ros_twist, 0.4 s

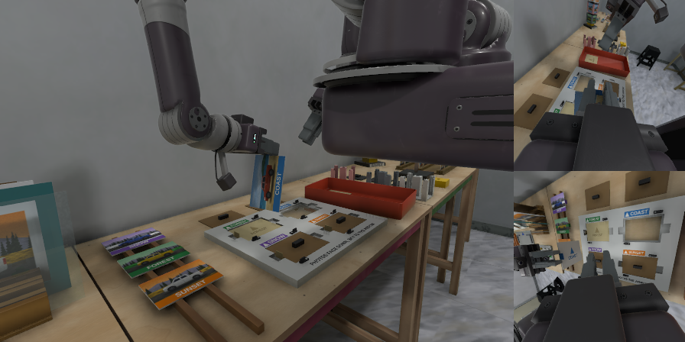R 372 -117 237, 27 51 -82, 12 -86 -49, 15. L 357 44 226, 9 -95 -29, -99 -11 4, 18. Base. Camera -60 475 300, 71 -67 -20, -69 -72 -3

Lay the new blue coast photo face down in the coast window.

right_twist: {linear: {x: -0.016, y: 0.096, z: 0.041}, angular: {x: 0.66, y: 0.23, z: 0.13}}
right_gripper: {position: 0.015}
left_twist: {linear: {x: 0.013, y: -0.060, z: 0.043}, angular: {x: -0.73, y: -0.08, z: -0.15}}
left_gripper: {position: 0.011}
cmd_vel: {linear: {x: 0.000, y: 0.000}, angular: {z: 0.000}}
